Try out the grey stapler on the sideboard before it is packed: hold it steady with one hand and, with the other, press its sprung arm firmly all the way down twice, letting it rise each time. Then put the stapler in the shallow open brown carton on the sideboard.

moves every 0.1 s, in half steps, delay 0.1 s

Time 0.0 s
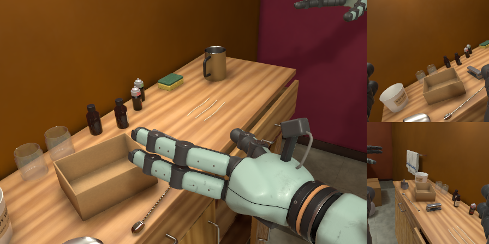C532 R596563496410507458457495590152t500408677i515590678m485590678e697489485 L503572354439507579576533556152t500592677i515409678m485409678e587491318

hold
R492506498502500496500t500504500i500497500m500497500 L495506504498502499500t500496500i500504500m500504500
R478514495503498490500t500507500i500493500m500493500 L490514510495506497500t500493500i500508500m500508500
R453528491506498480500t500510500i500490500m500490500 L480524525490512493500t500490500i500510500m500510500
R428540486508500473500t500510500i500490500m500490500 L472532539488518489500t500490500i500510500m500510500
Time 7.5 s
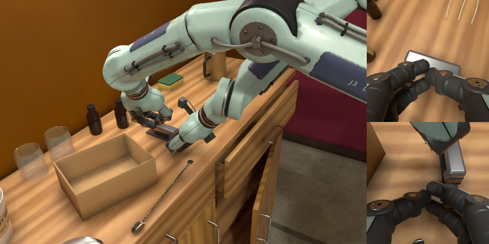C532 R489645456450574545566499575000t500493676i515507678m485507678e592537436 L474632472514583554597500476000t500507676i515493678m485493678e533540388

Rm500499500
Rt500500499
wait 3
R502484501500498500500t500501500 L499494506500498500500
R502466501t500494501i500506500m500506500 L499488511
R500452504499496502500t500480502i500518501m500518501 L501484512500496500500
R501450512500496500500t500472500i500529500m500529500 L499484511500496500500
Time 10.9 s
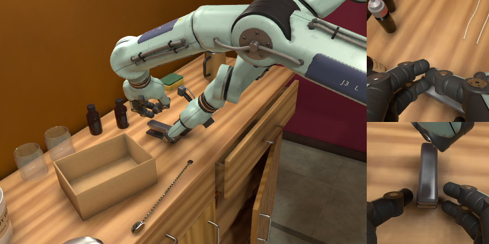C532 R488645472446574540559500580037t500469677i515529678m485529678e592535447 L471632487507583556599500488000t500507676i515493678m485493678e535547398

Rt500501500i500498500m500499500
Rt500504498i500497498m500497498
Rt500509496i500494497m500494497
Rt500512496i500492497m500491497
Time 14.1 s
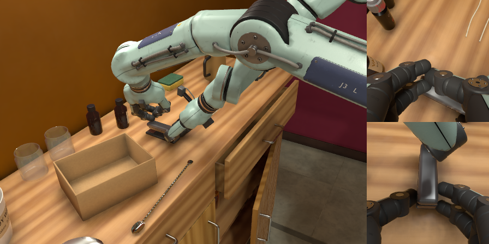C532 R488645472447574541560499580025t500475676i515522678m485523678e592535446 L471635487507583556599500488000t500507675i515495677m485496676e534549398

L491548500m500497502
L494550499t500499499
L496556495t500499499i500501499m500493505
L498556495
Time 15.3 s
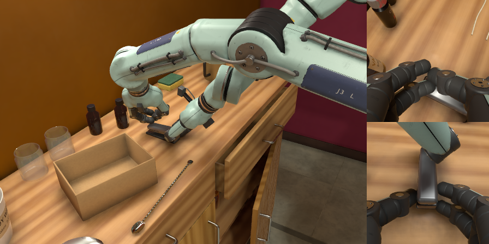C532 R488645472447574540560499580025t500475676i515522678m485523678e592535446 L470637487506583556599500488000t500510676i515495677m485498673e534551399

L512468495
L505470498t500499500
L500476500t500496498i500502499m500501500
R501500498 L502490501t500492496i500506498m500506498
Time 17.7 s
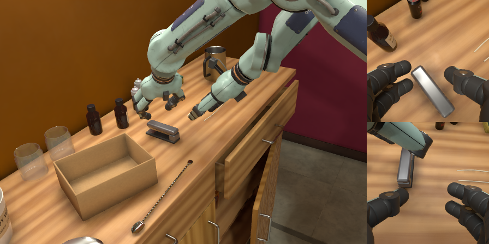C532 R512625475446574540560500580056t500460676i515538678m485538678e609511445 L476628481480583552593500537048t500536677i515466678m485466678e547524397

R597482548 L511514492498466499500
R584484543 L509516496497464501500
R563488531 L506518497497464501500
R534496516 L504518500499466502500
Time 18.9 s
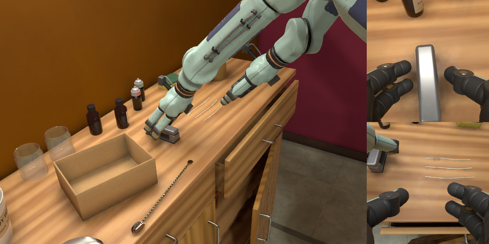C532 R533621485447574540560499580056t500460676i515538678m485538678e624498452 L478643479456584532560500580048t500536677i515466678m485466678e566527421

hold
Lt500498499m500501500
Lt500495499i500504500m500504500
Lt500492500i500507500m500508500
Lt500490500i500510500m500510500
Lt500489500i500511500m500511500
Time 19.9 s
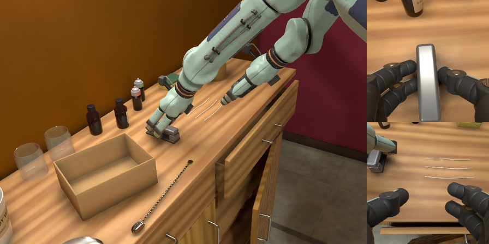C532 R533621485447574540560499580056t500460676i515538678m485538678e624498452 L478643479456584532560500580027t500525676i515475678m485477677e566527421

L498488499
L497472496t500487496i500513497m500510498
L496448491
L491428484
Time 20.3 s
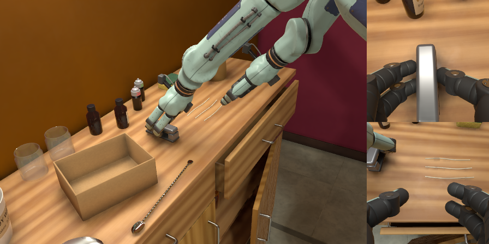C532 R533621485447574540560499580056t500460676i515538678m485538678e624498452 L477641479457584532560500580023t500522675i515476677m485478677e567526420

L485416474500502500500i500512496m500509497
L477414463500504500500
L468422449500506500500
L461432438500506500500
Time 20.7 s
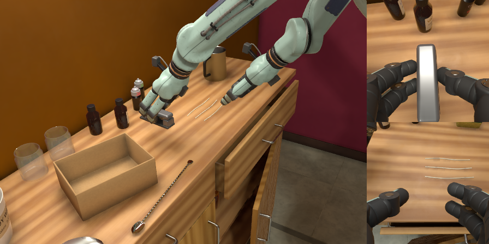C532 R533621485447574540560500580056t500460676i515538678m485538678e624498452 L474624474457584533561500579023t500523676i515476678m485479677e569517414

L455450428500506500500
L451464422500508500500
L449480418500508500500
L446490414500508500500e459500441
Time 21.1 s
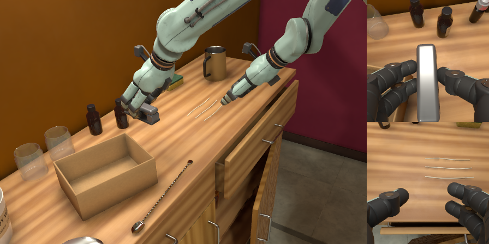C532 R533621485447574540560500580056t500460676i515538678m485538678e624498452 L463612457458584536566500575023t500523676i515476678m485479677e561510397

L446496414500506500500e458506443
L448498415501506498500
L449500418500506500500
L451502422500506500500
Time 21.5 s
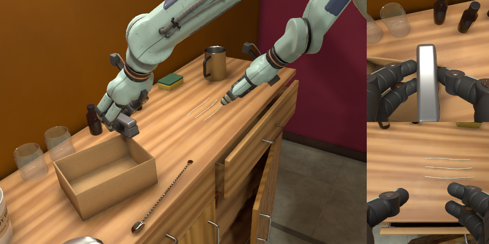C532 R533621485447574540560500580056t500460676i515538678m485538678e624498452 L452612439461584538569500572023t500523676i515476678m485479677e552512385

L464502440500506500500
L474500456
L486500479
L495498493
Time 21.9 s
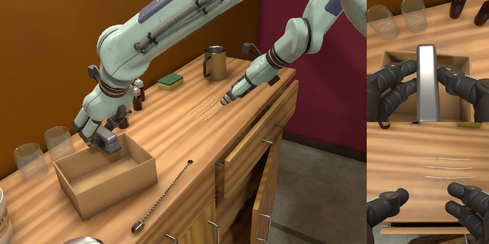C532 R533621485447574540560500580056t500460676i515538678m485538678e624498452 L444612427462584539572500570023t500523676i515476678m485479677e547514378

hold
hold
L501518498500496500500
L500540496500492500500
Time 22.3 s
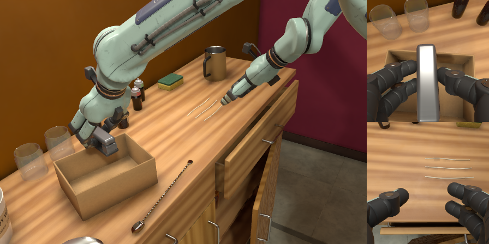C532 R533621485447574540560499580056t500460676i515538678m485538678e624498451 L444612427462584539571500570023t500523676i515476678m485479677e547514378

L499564497500492500500
L500578500500494500500
L502586501
L501584498
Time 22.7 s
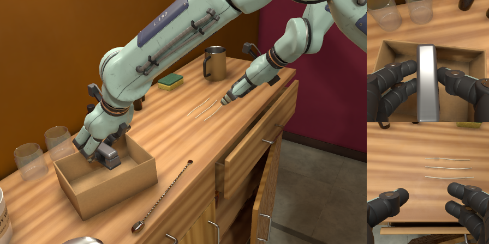C532 R533621485447574540560500580056t500460676i515538678m485538678e624498451 L444627426460584537568500574023t500523676i515476678m485479677e542520379

L501566498
L503546499
L502530501
L501524498
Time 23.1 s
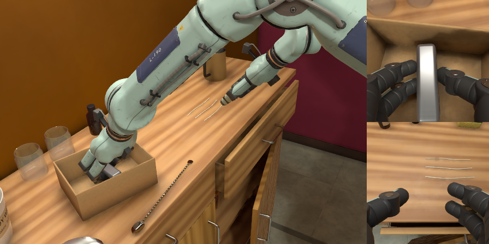C532 R533621485447574540560500580056t500460676i515538678m485538678e624498452 L444640426460584537568500574023t500523676i515476678m485479677e537526378

L500512500
hold
hold
L500500500m500510496
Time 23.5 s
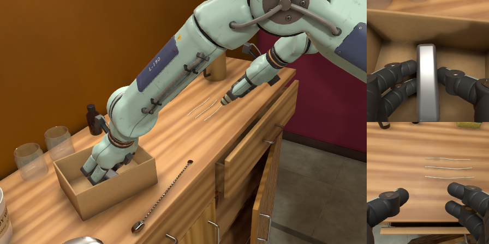C532 R533621485447574540560499580056t500460676i515538678m485538678e624498451 L444642426460584537568500574024t500524676i515476678m485479677e536527378

Lt500490497i500509497m500508497
Lt500497499i500503499m500503499
Lt500501500i500499500m500499500
hold
Lt500501500m500499500
Lt500501500i500499500m500499500
Lt500503500i500497500m500496500
Lt500508500i500493500m500492500
Lm500492500
Li500496500m500494500
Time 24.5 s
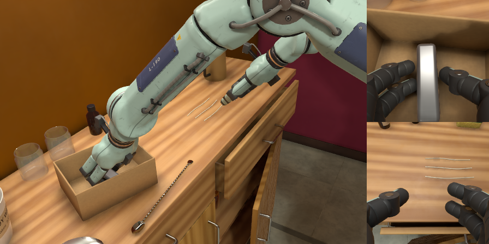C532 R533621485447574540560499580056t500460676i515538678m485538678e624498451 L444642426460584537568500574039t500531676i515469678m485471678e536527378

hold
hold
L500498500t500501501
L500484500
L500466500
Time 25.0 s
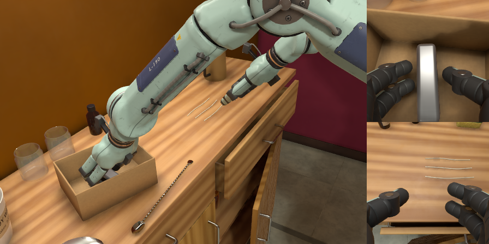C532 R533621485447574540560499580056t500460676i515538678m485538678e624498451 L444642426460584537568500574043t500534676i515468678m485468678e537526378

L500440500
L502422501
L507408495
L516406488
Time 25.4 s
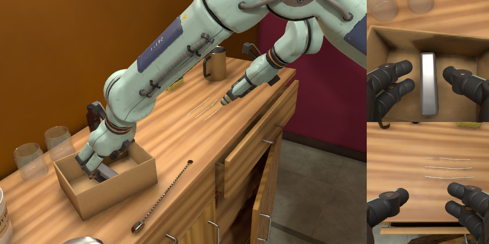C532 R533621485447574540560499580056t500460676i515538678m485538678e624498451 L444631426460584537568500574044t500534677i515468678m485468678e541521378

L527414476
L533430468
L532452470
L523470478
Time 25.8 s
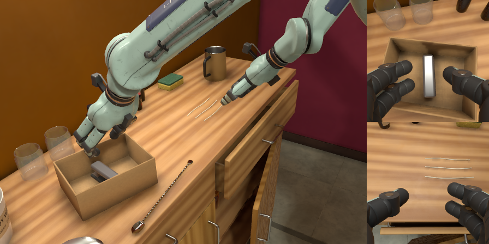C532 R533621485447574540560499580056t500460676i515538678m485538678e624498451 L449613421459583537568500574044t500534677i515468678m485468678e551509375

L513486489
R500500500
hold
hold
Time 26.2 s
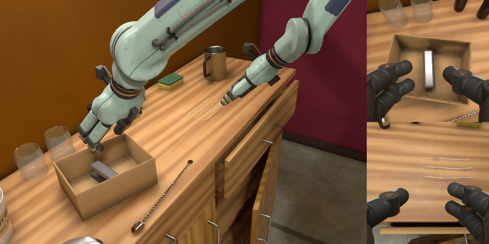C532 R533621485447574540560499580056t500460676i515538678m485538678e624498451 L452609418460584537568500574044t500534677i515468678m485468678e554505372

hold
hold
hold
hold
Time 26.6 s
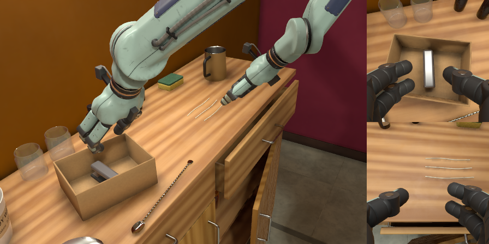C532 R533621485447574540560499580056t500460676i515538678m485538678e624498451 L452609418460584537568500574044t500534677i515468678m485468678e554505372

hold
hold
hold
hold
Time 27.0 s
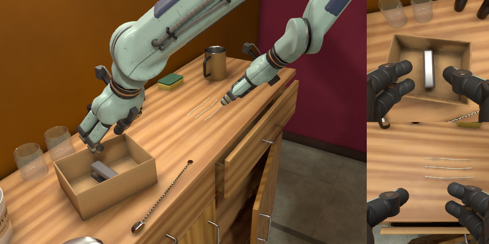C532 R533621485447574540560499580056t500460676i515538678m485538678e624498451 L452609418460584537568500574044t500534677i515468678m485468678e554505372

done
